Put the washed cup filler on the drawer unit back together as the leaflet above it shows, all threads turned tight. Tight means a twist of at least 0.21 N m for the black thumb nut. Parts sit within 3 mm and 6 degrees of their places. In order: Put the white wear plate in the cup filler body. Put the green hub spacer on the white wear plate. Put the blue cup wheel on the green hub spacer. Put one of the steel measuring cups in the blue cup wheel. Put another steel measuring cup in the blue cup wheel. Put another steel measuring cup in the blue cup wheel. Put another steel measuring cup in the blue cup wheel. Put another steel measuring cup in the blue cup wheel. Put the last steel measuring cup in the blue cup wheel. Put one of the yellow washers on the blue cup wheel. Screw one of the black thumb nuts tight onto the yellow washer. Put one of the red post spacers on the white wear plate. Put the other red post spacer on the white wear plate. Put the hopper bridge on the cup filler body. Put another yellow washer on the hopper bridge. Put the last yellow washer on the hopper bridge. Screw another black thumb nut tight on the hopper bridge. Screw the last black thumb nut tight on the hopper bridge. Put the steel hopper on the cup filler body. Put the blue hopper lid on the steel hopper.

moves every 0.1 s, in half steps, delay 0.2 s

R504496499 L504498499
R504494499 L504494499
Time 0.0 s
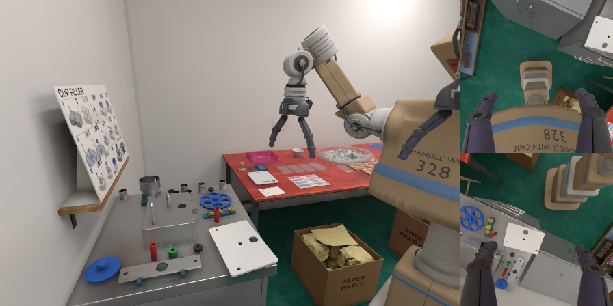C517 R547549417500600500561500421126t500426646i500574647e576475465 L605537351500600500439500579126t500575646i500426647e663472334

R504486499e503484497 L504486501e503486503
R504472501e507468496 L504474501e504472501
R504458501e507454496 L506460499e504460501
R504450501e509450496 L506450499e503456505
R504442499e513446493 L504442499e505454511
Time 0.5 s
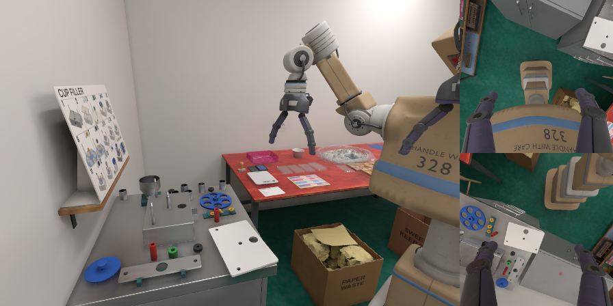C517 R547544417500600500561500421126t500426646i500574647e578470464 L605532351500600500438500579126t500575646i500426647e664466335

R504448499e509450494 L502448500e504456507
R504452499e503454495 L504454501e500456502
R504454499e499454496 L504456499e500456500
R502454500e501454496 L504456499e500456500
R504454499e501454498 L504456499e500458502
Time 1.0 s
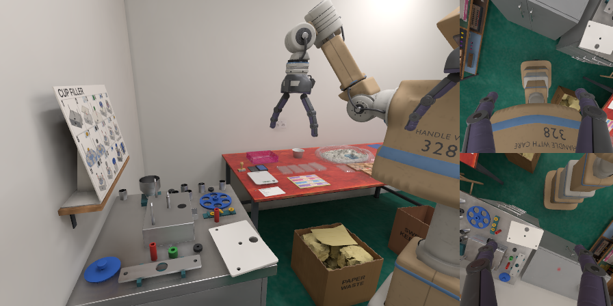C517 R548532417500600500561500421126t500426646i500574647e580459463 L605520351500600500439500579126t500575646i500426647e665456336

R504454499e501456498 L504454499e499458502
R504456499e501456498 L504454499e499458502
R504454499e500456498 L504454501e498456500
R504454501e498456499 L504456501e498456500
R504452501e498456499 L504452499e500456502
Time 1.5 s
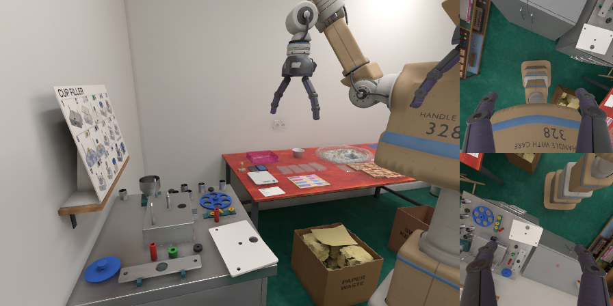C517 R547521416500600500561500421126t500426646i500574647e581447463 L605509351500600500438500579126t500575646i500426647e666445336

R504452499e500456498 L504452499e500456502
R504452499e497456497 L504454499e500456500
R504458499e496458499 L506460499e498458499
R504468499e490464502 L506468499e497460495
R504480501e492476500 L504480501e497474497
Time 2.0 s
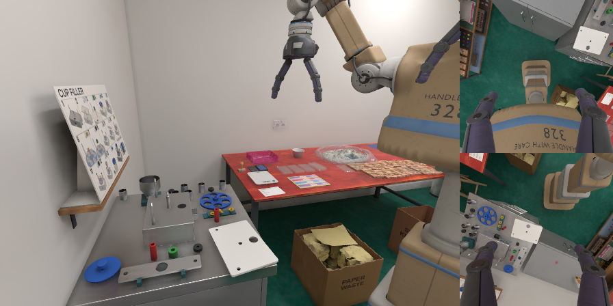C517 R547509417500600500561500421126t500426646i500574647e581435463 L605497351500600500439500579126t500575646i500426647e667432336

hold
L504496499
hold
hold
hold
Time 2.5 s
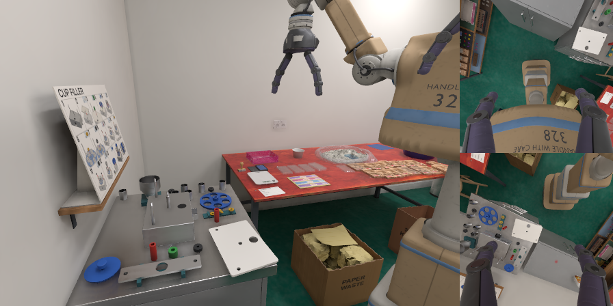C517 R547506417500600500561500421126t500426646i500574647e580430463 L605494351500600500439500579126t500575646i500426647e667427335

B500499501
R504496499 B499497506
B497492515
B496487524
B494483532
B493479540
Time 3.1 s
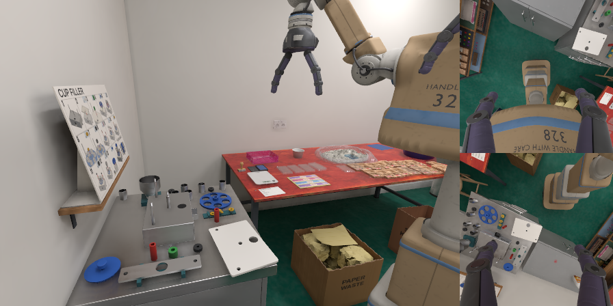C517 R546506415500600500564500423126t500426646i500574647e576430463 L605494351500600500436500577126t500575646i500426647e668427339

B492474549
B491469557
B489466564
B489463570
B489460573
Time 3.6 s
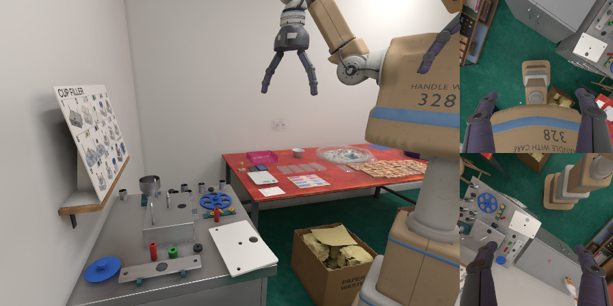C517 R538506408500600500576500435126t500426646i500574647e559430460 L608494355500600500424500565126t500575646i500426647e672427354

L504498500 B488458577
B487456581
B487455584
B487454585
B487454585
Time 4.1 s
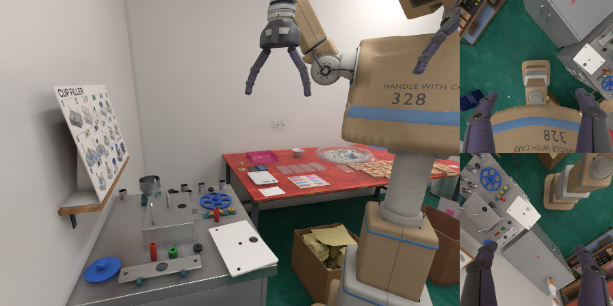C517 R530506395500600500590500456126t500426646i500574647e539430451 L610494361500600500410500544126t500575646i500426647e672427373

B487454585
B488455582
B488455582
B488459577
B488461573
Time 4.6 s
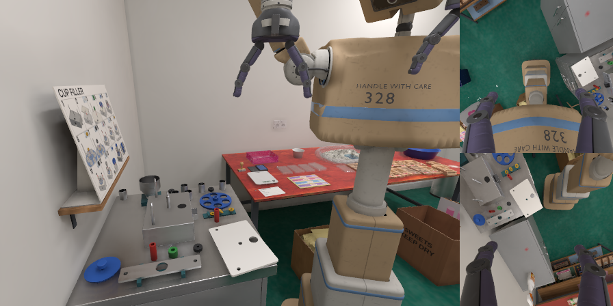C517 R524506376500600500599500485126t500426646i500574647e515430432 L611494368500600500401500515126t500575646i500426647e666427399

B489463568
B490467561
B491470556
B493475547
B493478541
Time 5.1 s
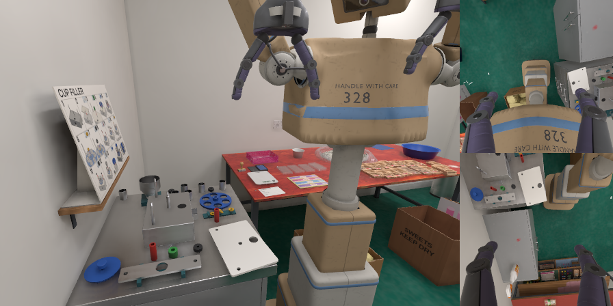C517 R524506360500600500599500511126t500426646i500574647e501430412 L609494374500600500401500489126t500575646i500426647e656426419

B494483532
B496488523
B498493513
hold
hold
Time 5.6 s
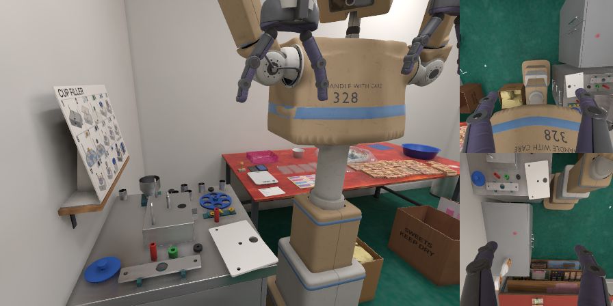C517 R525506351500600500597500524126t500426646i500574647e496430400 L608494377500600500403500475126t500575646i500426647e648426428

hold
hold
hold
B499500500
B492500500
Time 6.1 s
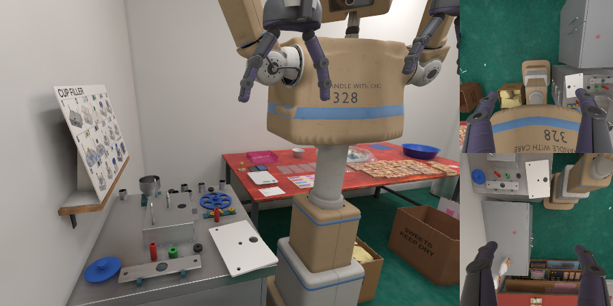C517 R526506350500600500597500525126t500426646i500574647e495430399 L608494377500600500403500475126t500575646i500426647e647427428

B480500500
B468499500
B458499501
B447499501
B439499501
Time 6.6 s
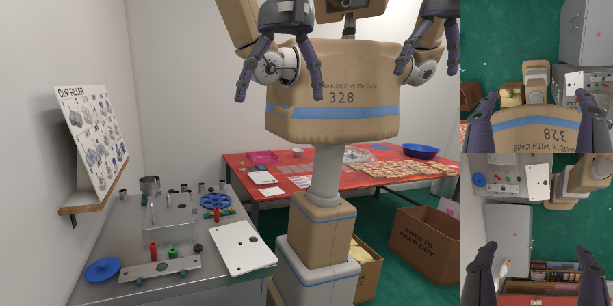C517 R524506357500600501597500525126t500426646i500574647e493430407 L606494384500600501403500475126t500575646i500426647e646426436

B435499500
B434499500
B431499500
B436499501
B440499501
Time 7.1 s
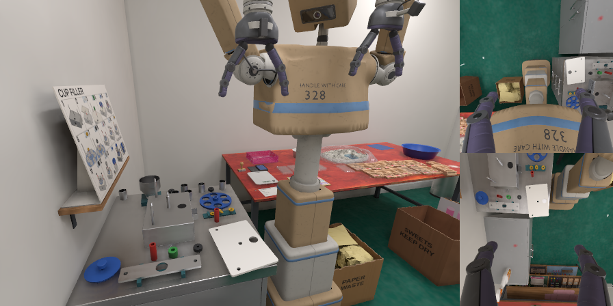C517 R514506391500600500597500525126t500426646i500574647e483430443 L597494418500600500403500474126t500575646i500426647e635426472

B450499500
B458500500
B470500500
B483500500
hold
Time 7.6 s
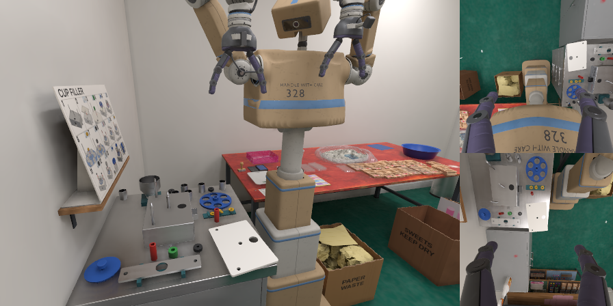C517 R507506416500600500597500526126t500426646i500574647e478430463 L590494443500600500403500474126t500575646i500426647e629427493

hold
hold
hold
hold
hold
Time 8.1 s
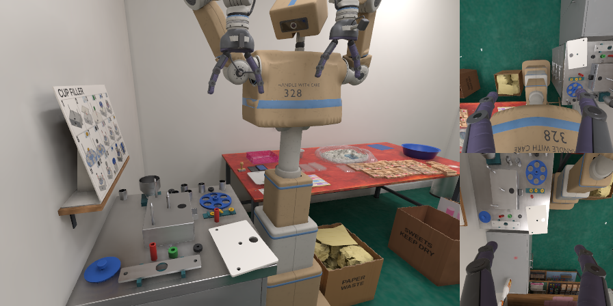C517 R507506418500600501597500526126t500426646i500574647e477430467 L589494445500600501403500474126t500575646i500426647e628427497

hold
hold
hold
R501498502 L502498503
R493502498496500498500
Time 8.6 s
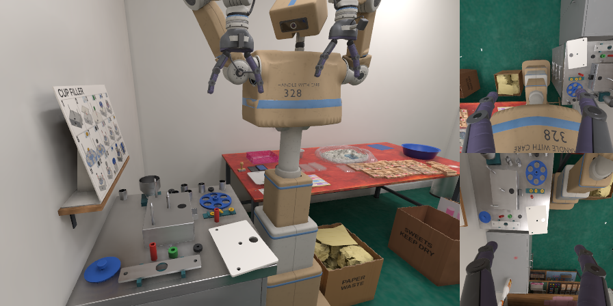C517 R507506419500600500597500526126t500426646i500574647e476430468 L589494446500600500403500474126t500575646i500426647e628427497

R478510487491498494500
R459522473487496490500e460524503
R443538458483496488500e448534504
R431556449478494487500e432548506
R425576447472494486500e419566506
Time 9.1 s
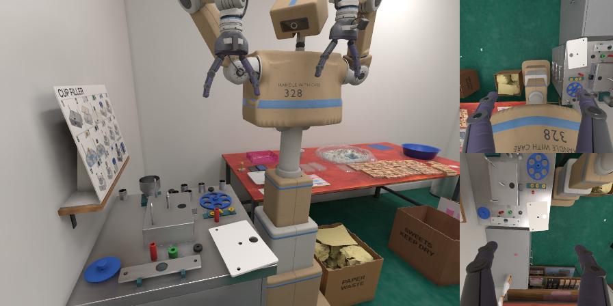C517 R501510414505600494596496527126t500426646i500574647e468435469 L589494446500600500403500474126t500575646i500426647e628427497

R427596450469494486500e414584510
R433620455468494484500e413604508
R450640467468494487500e419620509
R473656478468496491500e431634502
R502664489474498495500e448640497
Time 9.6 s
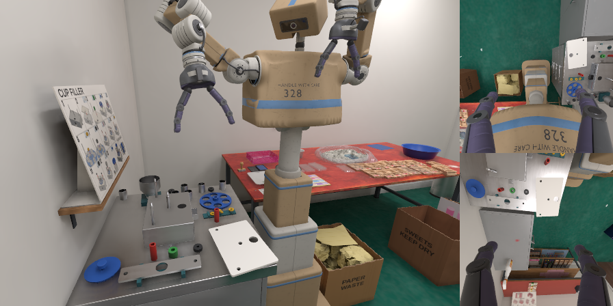C517 R484531401519595475594491534126t500426646i500574647e451451470 L589494446500600500403500474126t500575646i500426647e629427497

R526670501478500497500e466648491
R544660512483504500500e482644489
R559652525487504502500e499636486
R569636535491504504500e514624485
R573616543495502506500e522610486
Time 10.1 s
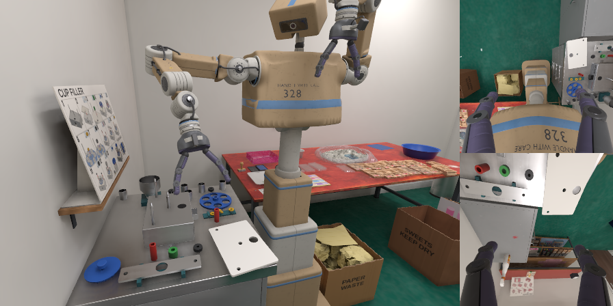C517 R484573398525587457592492538126t500426646i500574647e439487469 L589494446500600500403500474126t500575646i500426647e629427497

R568590544499500508500e526590485
R561570541500498507500e528572487
R548546534500498507500e523552490
R531528524e515532494
R515510514
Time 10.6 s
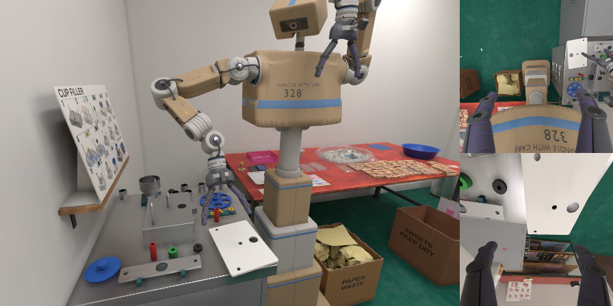C517 R501602407521586454593498538126t500426646i500574647e444513465 L589494446500600500403500474126t500575646i500426647e629426497

R505500506
hold
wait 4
R502494503
hold
R501494504
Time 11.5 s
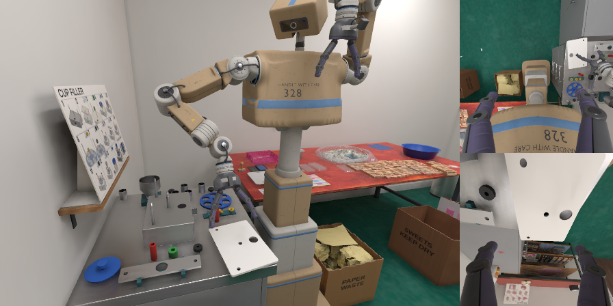C517 R505606410519587454593500538126t500426646i500574647e446517465 L589494446500600500403500474126t500575646i500426647e629426497

hold
hold
R504508502504500502500t500502500i500498500
R504522502509500506500t500505502i500492503
R503546500519500508500t500502500i500498500
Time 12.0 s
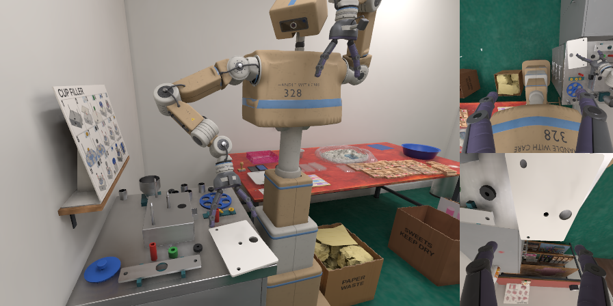C517 R505605410519587454593500538126t500426646i500574647e446517465 L589494446500600500403500474126t500575646i500426647e629426497

R502564499526500511500t500506502i500491503
R503574500527500512500t500499499i500503499
R504572502523500510500t500504501i500494502
R504554505515500506500t500497499i500505498
R501536504508500504500t500503501i500496501
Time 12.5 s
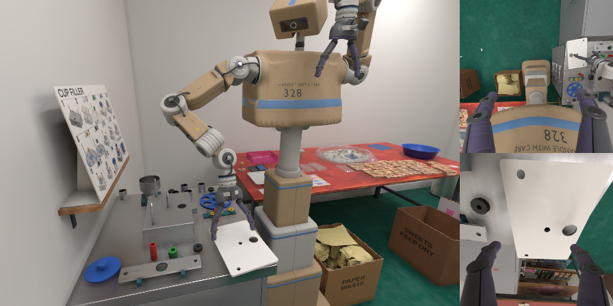C517 R505619410513594469592500538119t500431648i500567649e455527459 L589494446500600500403500474126t500575646i500426647e629426497

R500524503t500497499i500504498
R501516502
R501508502498500501500i500504498
Rt500499499
hold
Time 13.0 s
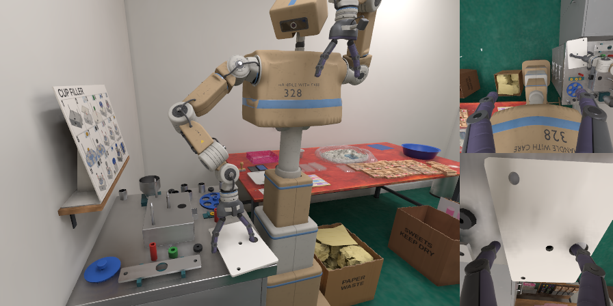C517 R505630410510597476592500538124t500429647i500570647e461533457 L589494446500600500403500474126t500575646i500426647e629426497

Rt500505500i500496500
Rt500506500i500495500
Ri500495500
Rt500503500i500496500
Rt500502500i500496500
Rt500502500i500496500
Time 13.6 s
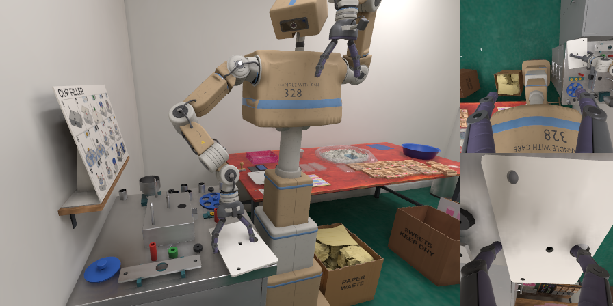C517 R505630410510597476592500538113t500435646i500565647e461533457 L589494446500600500403500474126t500575646i500426647e629426497

Rt500503500i500501500
Rt500503500i500501500
Rt500502501i500494501
R502496503t500508502i500482502
Rt500516502i500473502
Rt500518502i500472502
R500494503t500519501i500472501
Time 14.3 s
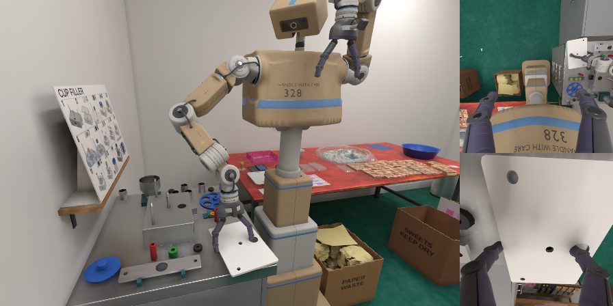C517 R506630410510597476592500538106t500438647i500561647e461533457 L589494446500600500403500474126t500575646i500426647e629426497

R500484503
R498468504
R487446512496498498500
R469428526493498498500
R447424543492498496500
R433428551491498494500
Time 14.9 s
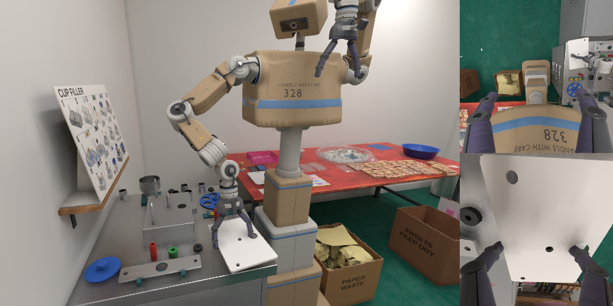C517 R503623411510596474592501539106t500438647i500561647e454526459 L589494446500600500403500474126t500575646i500426647e629426497

R425428557492498496500
R425432557
R424436555502502499500
R421436558506502501500
R422442559507504502500
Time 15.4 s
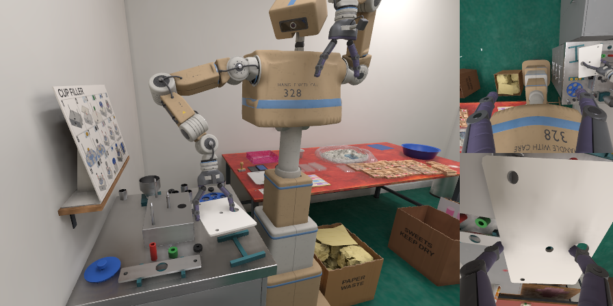C517 R487607423513594469592501539106t500438647i500561647e441505468 L589494447500600500403500474126t500575646i500426647e629426497

R420446563510506503500
R420454566510508503500
R418462567510512503500e511424524
R424474568506514501500
R431484565501512502500
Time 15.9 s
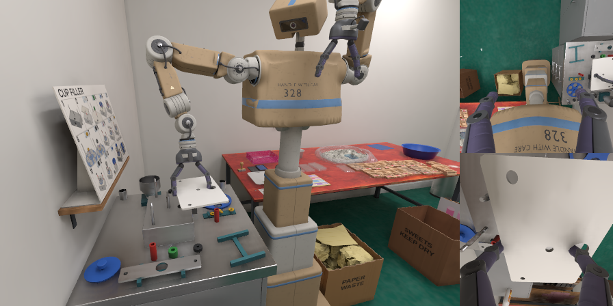C517 R466593438509596474594500535106t500438646i500561647e440475473 L589494446500600500403500474126t500575646i500426647e629426497

R447490553498510501500
R467494533497506500500
R486496515
hold
R502496503
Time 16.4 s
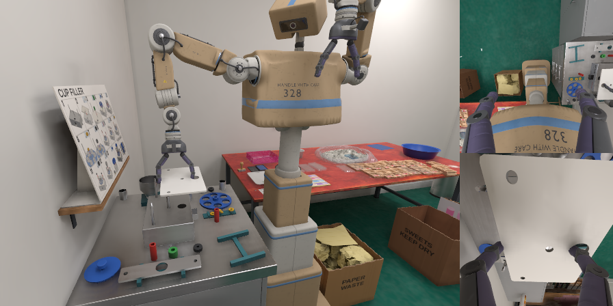C517 R450589452506597475597500526106t500438646i500561647e441466478 L589494446500600500403500474126t500575646i500426647e629426497

hold
hold
hold
hold
R502498503
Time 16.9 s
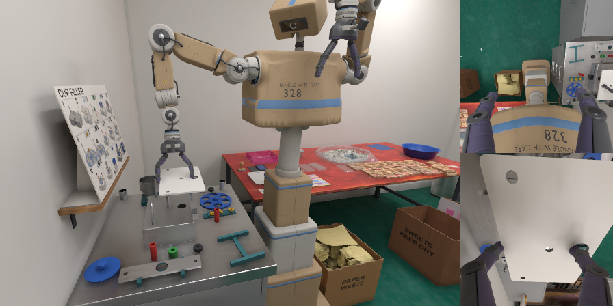C517 R449590452506597475597500526106t500438646i500561647e441466478 L589494446500600500403500474126t500575646i500426647e629426497

hold
hold
hold
R493496498
R482496489
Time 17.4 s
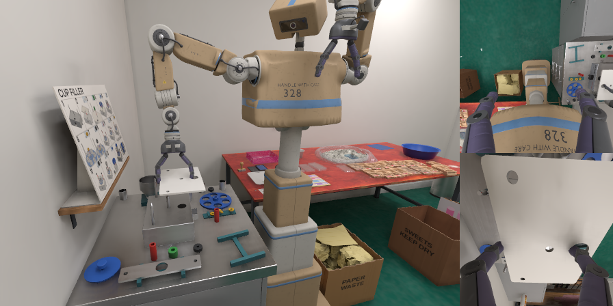C517 R449590452506597475597500526106t500438646i500561647e441466478 L589494446500600500403500474126t500575646i500426647e629426497

R465496477
R455498471502502499500
R455500471
R462502476
R479508486
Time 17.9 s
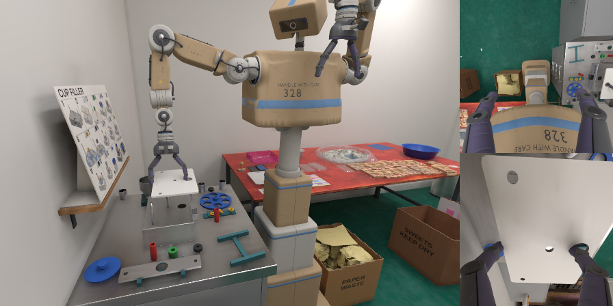C517 R443590448507597475597500525106t500438646i500561647e441467478 L589494446500600500403500474126t500575646i500426647e629426497

R495514496
R502516503
R501518504
R501524504
R502532503
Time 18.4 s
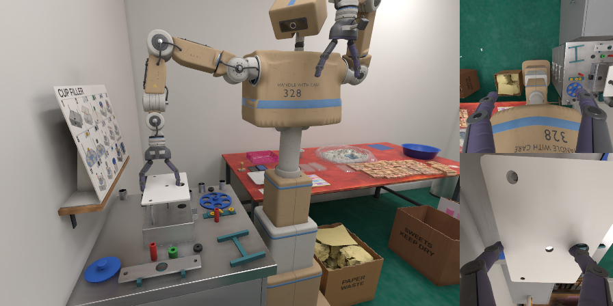C517 R438595444507597476597500525106t500438646i500561647e440472476 L589494446500600500403500474126t500575646i500426647e629426497

R501542502
R501552502
R502556503
R502550503
R502538503
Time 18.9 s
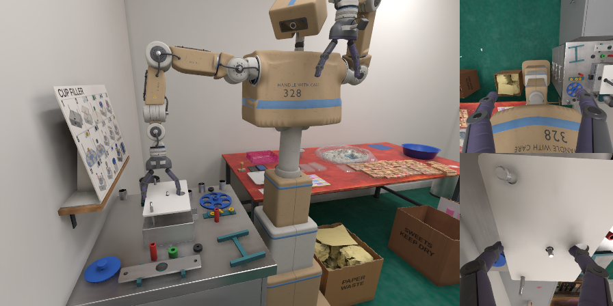C517 R437606444507597476597499525106t500439646i500561647e438485474 L589494446500600500403500474126t500575646i500426647e629426497

R502524503
R502508503
R502500503
hold
hold
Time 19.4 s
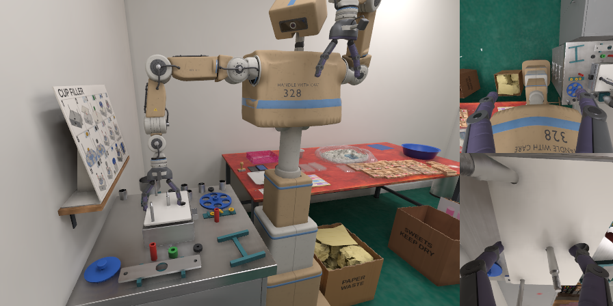C517 R437614444507597475597499525106t500439646i500561647e438491474 L589494446500600500403500474126t500575646i500426647e629426497

Rt500514502i500479502
Rt500505501i500493501
Rt500499500i500501500
Rt500497500i500503500
Rt500495500i500505500
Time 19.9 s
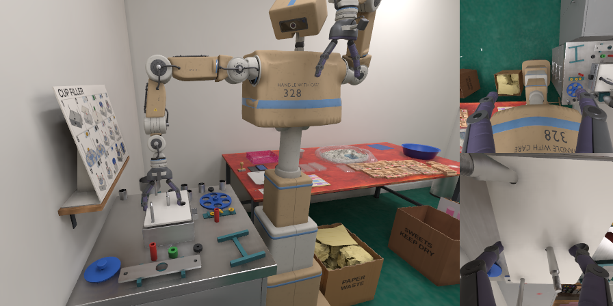C517 R437614444507597476597499525107t500438647i500561647e438491474 L589494446500600500403500474126t500575646i500426647e629426497

Rt500493500i500507500
Ri500507500
Rt500498500i500505500
R502496503i500503500
R502484503
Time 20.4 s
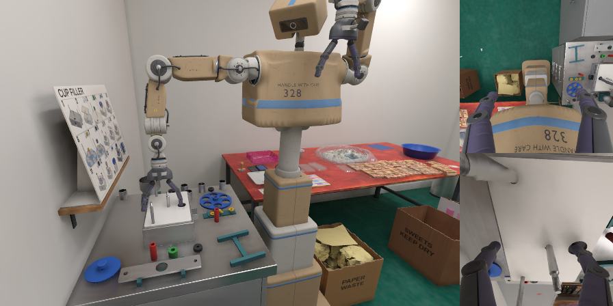C517 R437614444507597476597499525123t500430646i500570647e438491474 L589494446500600500403500474126t500575646i500426647e629426497

R503472500t500507500i500494500
R507470492t500512499i500488500
R511472482500502500500t500511500i500488500
R519478468500508500500t500507500i500489500
R526482455503514500500t500504500i500488500
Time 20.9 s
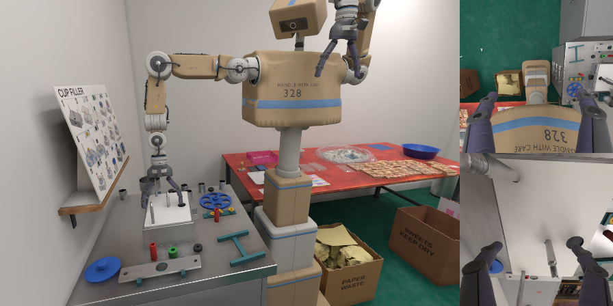C517 R438610443506597476597500525108t500439646i500563647e438487474 L589494446500600500403500474126t500575646i500426647e629426497

R532486453506522501500t500504500i500488500
R533488455508530501500t500505500i500488500
R531488464508536501500t500507500i500488500
R530488470508538501500t500508500i500488500
R532490473510536500500t500508500i500488500
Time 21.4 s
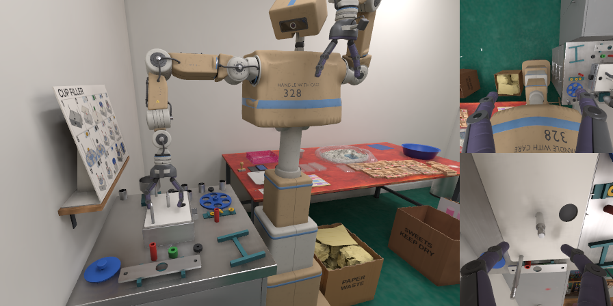C517 R444607433502598478600500509085t500446646i500548647e438488473 L589494446500600500403500474126t500575646i500426647e629426497

R537492467509534498500t500508500i500489500
R547496452504530499500t500507500i500495500
R554504436503522500500t500508500i500496500
R548520428501508502500t500504500
R533538427501496502500t500504499i500491498 L502498503
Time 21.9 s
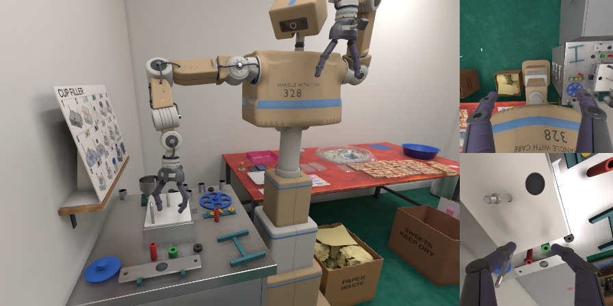C517 R453606423497599485597499478057t500459646i500532647e440496469 L589494446500600500403500474126t500575646i500426647e629426497

R507554440498490501500t500505500i500499500
R487560457498488501500t500505500
R479548476497490502500t500501500i500502500
R483530488497494502500t500502500i500502500
R490514497t500502500i500501500
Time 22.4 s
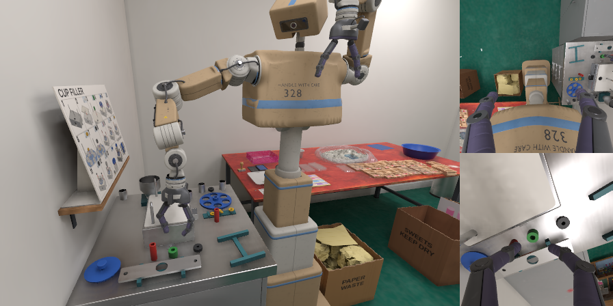C517 R458618405498599486598500480045t500468646i500529647e450517458 L589494446500600500403500474126t500575646i500426647e629426497

R498502501498498501500
hold
hold
hold
hold
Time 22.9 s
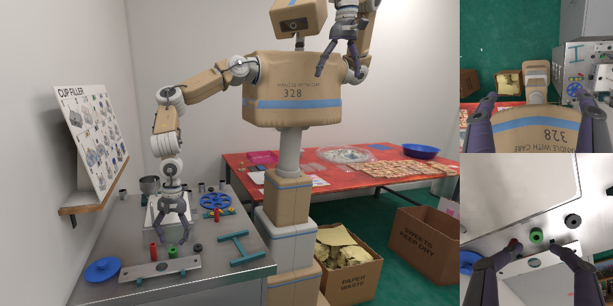C517 R456621404497599485598500482044t500469646i500530646e451518458 L589494446500600500403500474126t500575646i500426647e629426497

hold
R500496503
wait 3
R502504503
R502512503
R502524503
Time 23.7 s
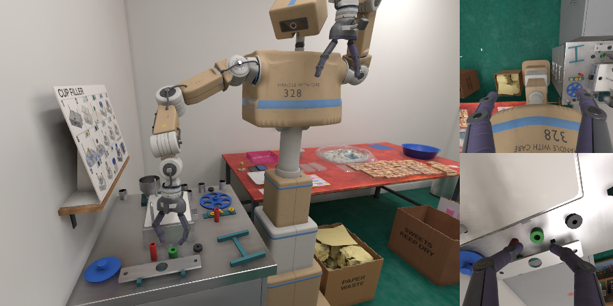C517 R456621404497599485598500482044t500469646i500530646e451518458 L589494446500600500403500474126t500575646i500426647e629426497

R502532503
R502528503
R502520503
R502514503
R502510503
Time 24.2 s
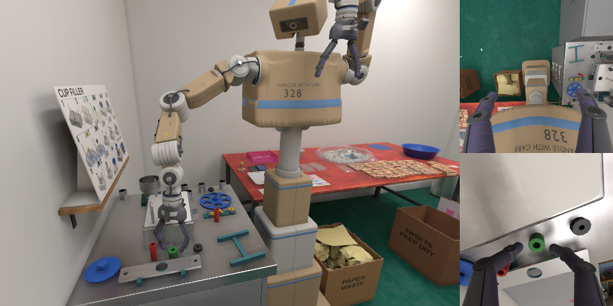C517 R456629404497599485598500482044t500469646i500530646e454523456 L589494446500600500403500474126t500575646i500426647e629426497

hold
hold
R502496503
Rt500505500i500495500
hold
Rt500505500i500495500
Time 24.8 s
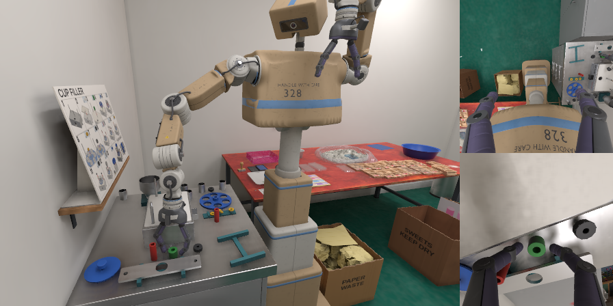C517 R456631404497599485598500482043t500470646i500530646e455525456 L589494446500600500403500474126t500575646i500426647e629426497

Rt500505500i500495500
Rt500505500i500495500
Rt500505500i500495500
Rt500505500i500495500
Rt500501500i500499500
